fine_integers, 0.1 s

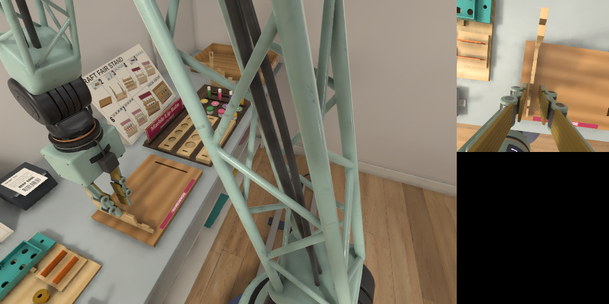R 502 185 910, 0 0 -100, 49 -87 0, 24. Base. Head -38 44. Camera 44 160 1443, 57 -44 -69, -61 -79 0
50245,18490,90981,-30342,-8029,-37,2400,0,0,0,-6613,7687

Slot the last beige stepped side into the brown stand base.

51734,15165,93361,-30334,-8017,36,2400,-4,-10,1,-6605,7689
